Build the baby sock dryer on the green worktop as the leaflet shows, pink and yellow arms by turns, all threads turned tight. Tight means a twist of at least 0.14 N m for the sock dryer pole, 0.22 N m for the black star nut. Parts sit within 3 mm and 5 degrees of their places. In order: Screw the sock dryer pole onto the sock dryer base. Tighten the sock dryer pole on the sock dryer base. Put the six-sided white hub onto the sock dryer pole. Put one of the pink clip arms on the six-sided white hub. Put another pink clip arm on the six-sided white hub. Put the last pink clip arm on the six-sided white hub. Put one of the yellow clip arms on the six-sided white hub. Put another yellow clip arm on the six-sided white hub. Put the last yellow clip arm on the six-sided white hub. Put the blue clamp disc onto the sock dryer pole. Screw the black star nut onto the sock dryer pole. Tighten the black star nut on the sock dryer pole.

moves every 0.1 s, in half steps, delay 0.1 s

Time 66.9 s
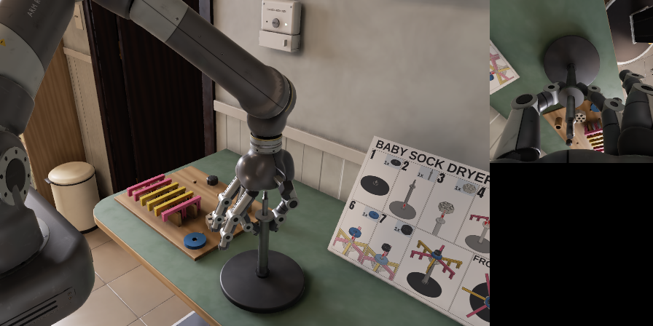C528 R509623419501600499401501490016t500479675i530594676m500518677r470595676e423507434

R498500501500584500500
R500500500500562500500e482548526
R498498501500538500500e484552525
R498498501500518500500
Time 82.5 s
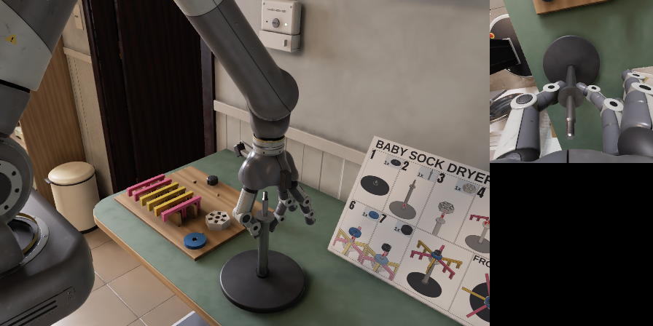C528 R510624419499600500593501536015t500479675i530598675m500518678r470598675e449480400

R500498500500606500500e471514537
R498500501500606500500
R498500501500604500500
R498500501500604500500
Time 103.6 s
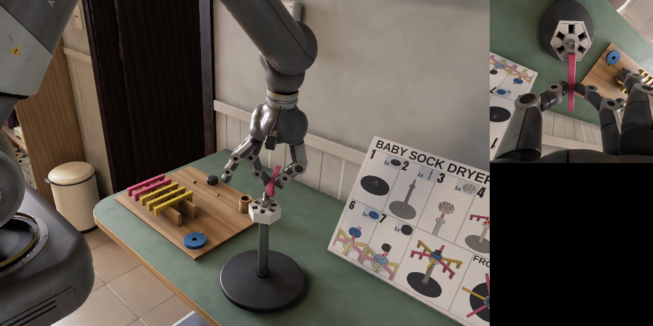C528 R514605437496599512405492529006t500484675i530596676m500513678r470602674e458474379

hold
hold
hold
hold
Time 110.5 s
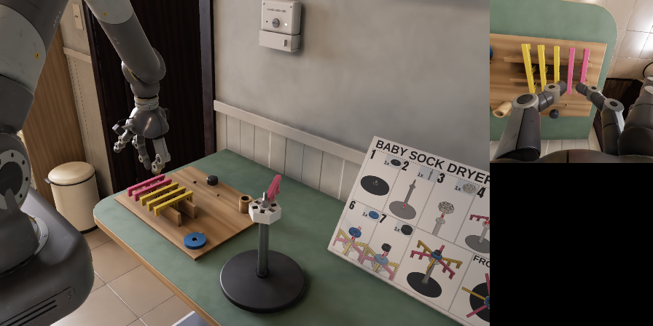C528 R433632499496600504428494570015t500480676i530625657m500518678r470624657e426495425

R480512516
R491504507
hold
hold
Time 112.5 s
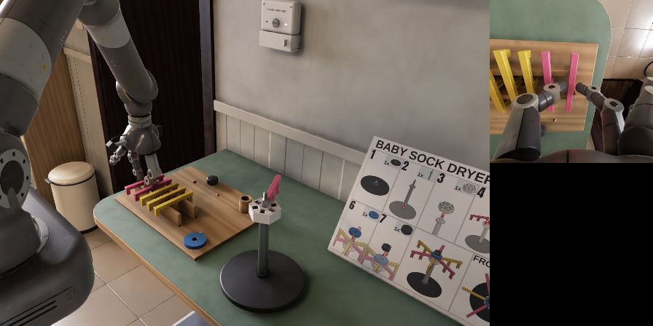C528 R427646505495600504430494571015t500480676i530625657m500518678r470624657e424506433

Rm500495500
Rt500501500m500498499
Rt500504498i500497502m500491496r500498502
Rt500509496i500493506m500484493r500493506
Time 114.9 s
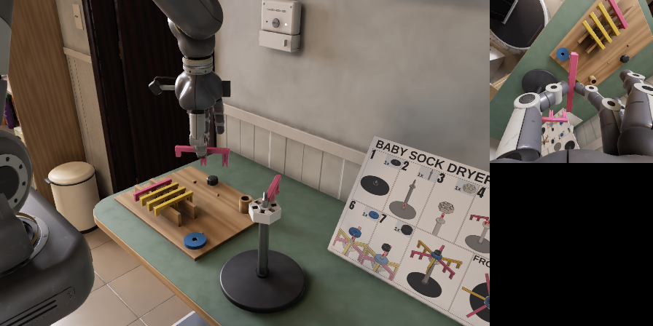C528 R480593449500600508513492599006t500484675i530595676m500513677r470594676e430465380

R588470413498540499500
R586474414498540499500
R589480410498538501500
R589490409498536501500
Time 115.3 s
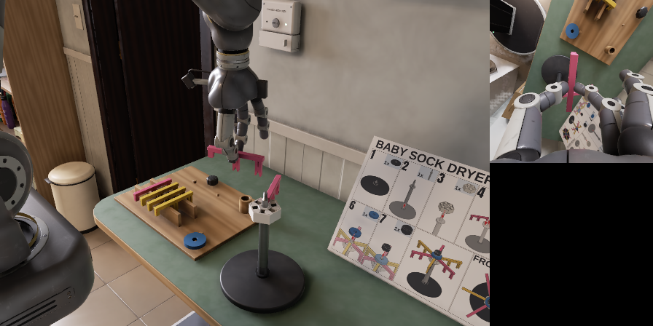C528 R497587432502600507539493592006t500484675i530594676m500513677r470594676e431464375

R587500411499536498500
R579520418499534498500
R571540426498530499500
R549558451498522499500
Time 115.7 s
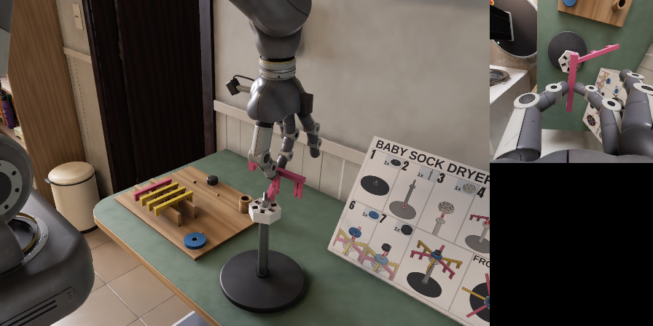C528 R516588412504600506563493577006t500484675i530594676m500513677r470594676e437465375

R525564476500516500500
R506550492
R500532500499502498500
R500516500
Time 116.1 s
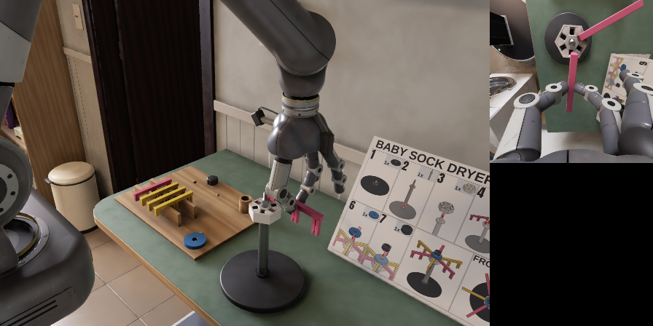C528 R523600405504600505572494569006t500484675i530594676m500513677r470594676e445469381

hold
hold
hold
hold
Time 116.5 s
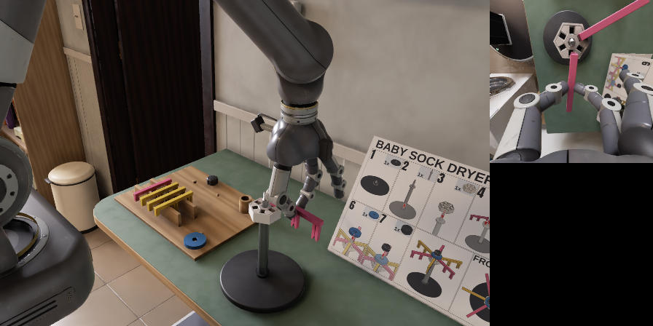C528 R523602405505600505572493569006t500484675i530594676m500513677r470594676e446470382

R498506501500498500500
R498512501500494500500
hold
R500502500
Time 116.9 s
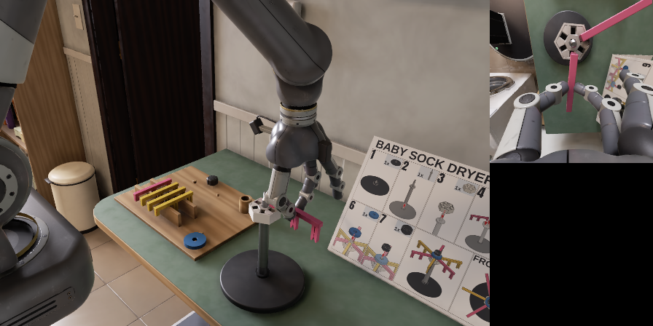C528 R522604405504600505571494570006t500484675i530594676m500513677r470594676e447470382

hold
hold
R500502500
R499504498
R499506498
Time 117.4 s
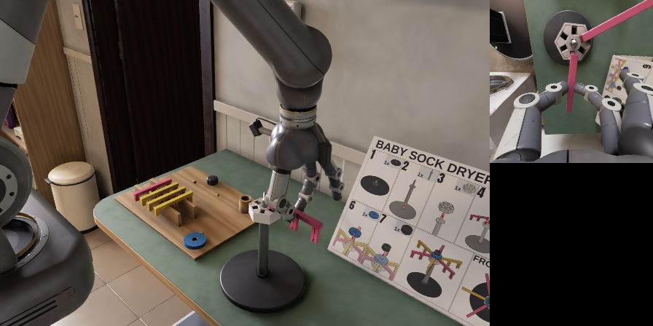C528 R522604405504600505571493571006t500484675i530594676m500513677r470594676e447470382

R500508500
R500512500
R500514500
R500512500
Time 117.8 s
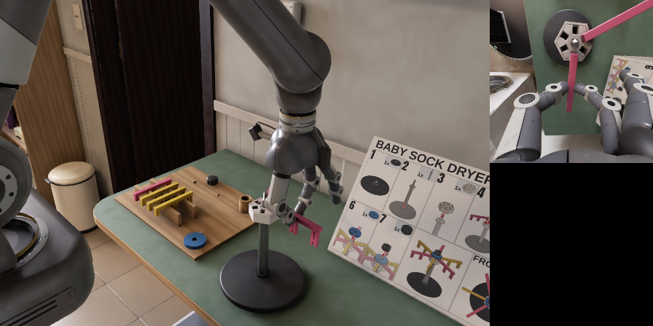C528 R522606405504600505571494571006t500484675i530594676m500513677r470594676e448471383

R500508500
R500506500
R500504500
hold
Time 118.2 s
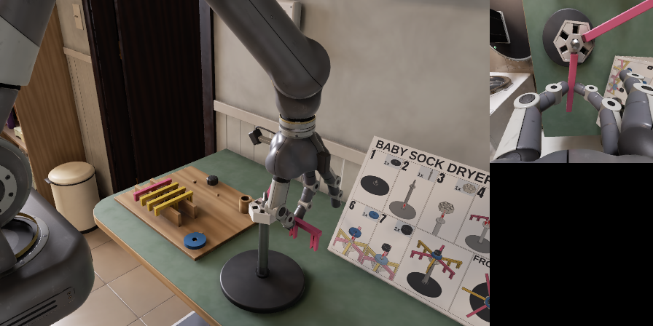C528 R522608405505600505571493571006t500484675i530594676m500513677r470594676e449472384

hold
Rt500509496m500486494
Rt500503499m500495498
Rt500499500m500501500
Rt500498500m500502500
Rt500497500m500503500
Rt500497500
Rt500497500i500502499m500503500r500502499
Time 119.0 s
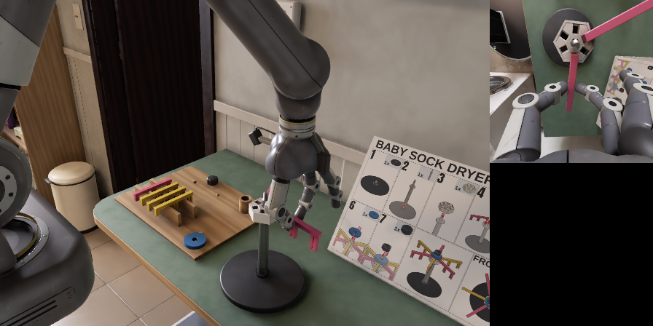C528 R522608405505600505571493571011t500481675i530594676m500516678r470594676e449472384

R500494500t500501500i500514493m500501500r500513494
R498472501t500501500i500517491r500520489
R490448509500494500500t500501500i500517490
R465440537500482500500i500516489r500516489
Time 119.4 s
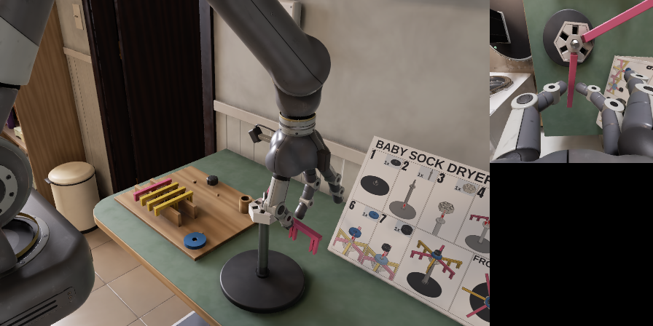C528 R522606405504600505571493571014t500480675i530605671m500518678r470605671e448471383

R437450565500472500500t500499500i500514490r500512491
R420478585500464500500i500510492r500510492
R413504589498462501500i500505495e468496513
R415522588498460501500i500503498e476504525
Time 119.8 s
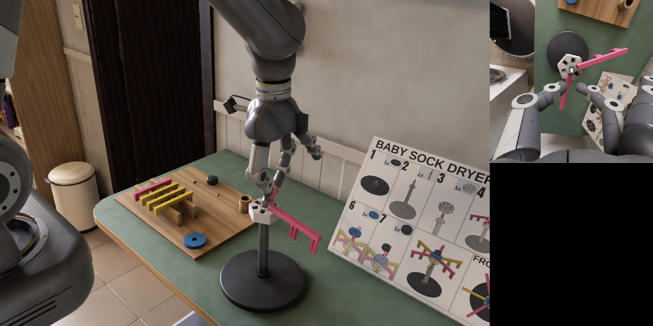C528 R510596418504600506555492583015t500480675i530622659m500518678r470622659e438466378

R417530590501458502500
R417536588501458502500
R418540585501456502500
R418544585502454499500
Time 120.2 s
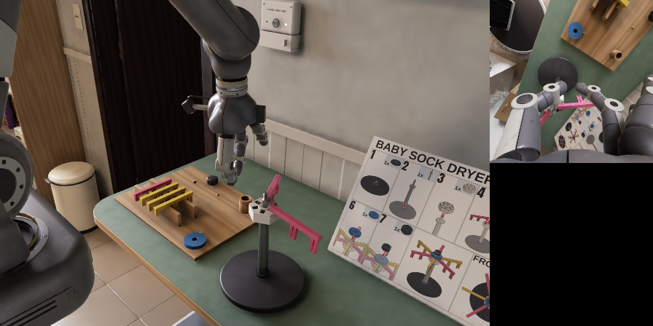C528 R491602438502600506526494596015t500480675i530625657m500518678r470624657e434468385

R418544585502454499500
R418544583502456501500
R420546585502456501500
R422548584502456499500
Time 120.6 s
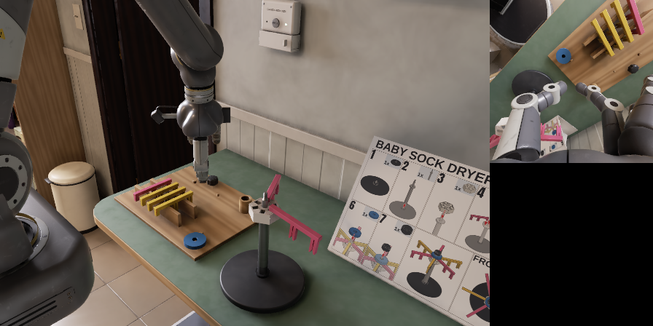C528 R473612457499600506491494599015t500480675i530625657m500518678r470624657e433473396

R422550584502456499500e489538563
R419550583502458501500
R421548582502460501500
R425546581502462499500
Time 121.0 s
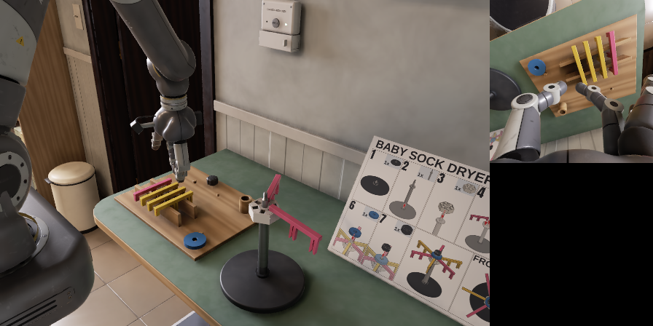C528 R455623475497600505459494591015t500480675i530625657m500518678r470624657e431481410

R428544576502466499500
R439536565502474501500
R452526551502480501500
R470516533502486499500
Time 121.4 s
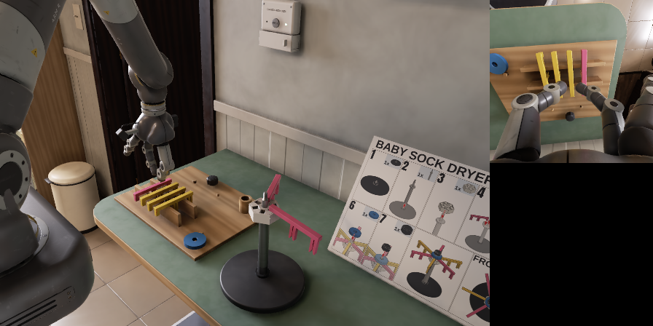C528 R438633494495600504435494576015t500480675i530625657m500518678r470624657e428494424

R481510520502492499500
R493504510
hold
R502500499
